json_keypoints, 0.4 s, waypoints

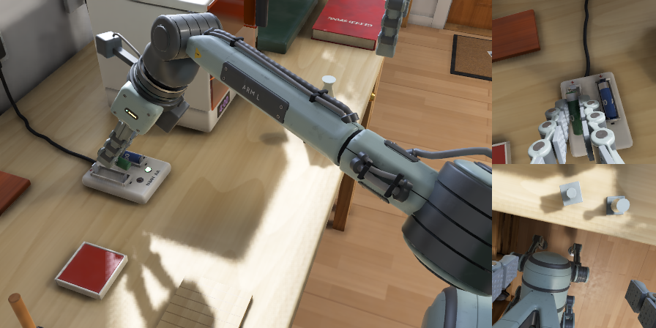R 475 -80 1079, 0 0 -100, 0 -100 0, 116. L 802 168 955, 53 -1 -85, -3 -100 0, 13. Camera 440 620 1433, 25 -70 -67, -94 -35 1
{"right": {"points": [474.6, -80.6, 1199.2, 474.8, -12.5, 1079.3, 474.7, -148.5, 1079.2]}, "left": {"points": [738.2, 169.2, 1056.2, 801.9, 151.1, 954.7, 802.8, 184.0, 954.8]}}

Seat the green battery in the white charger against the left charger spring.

{"right": {"points": [474.6, -80.5, 1199.3, 474.8, -12.3, 1079.4, 474.7, -148.3, 1079.2]}, "left": {"points": [749.8, 169.2, 1034.5, 817.3, 156.8, 935.5, 817.9, 176.8, 935.4]}}
